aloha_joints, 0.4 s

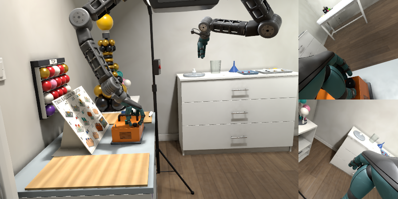R joints 5 43 -47 134 0 -83 61, 371 -139 394, 0 0 -100, 100 -1 0, 96, tips 15 -12 123, 21 106 124, 4 106 125, -13 107 122. L joints -29 56 -77 85 -119 -26 122, -114 263 106, -1 1 -100, -36 93 1, 31, tips 16 -24 124, 24 -71 125, 6 -70 125, -10 -41 62. Torso joints 645. Base. Camera -1239 100 476, 97 7 -22, 6 -100 -6
[-0.503, 0.983, -1.346, 1.483, -2.074, -0.448, 2.121, 0.32, 0.016, -0.024, 0.124, 0.024, -0.071, 0.125, 0.006, -0.070, 0.125, -0.010, -0.041, 0.062, 0.087, 0.746, -0.827, 2.337, -0.002, -1.443, 1.058, 1.00, 0.015, -0.012, 0.123, 0.021, 0.106, 0.124, 0.004, 0.106, 0.125, -0.013, 0.107, 0.122, 0.645, 0.000, 0.000, 0.000]

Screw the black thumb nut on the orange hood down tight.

[-0.718, 0.821, -1.168, 1.397, -1.754, -0.826, 2.322, 0.31, 0.015, -0.024, 0.124, 0.024, -0.070, 0.126, 0.006, -0.069, 0.125, -0.010, -0.040, 0.066, 0.086, 0.747, -0.827, 2.336, -0.003, -1.441, 1.058, 1.00, 0.015, -0.012, 0.123, 0.021, 0.106, 0.124, 0.004, 0.106, 0.125, -0.013, 0.107, 0.122, 0.646, 0.000, 0.000, 0.000]
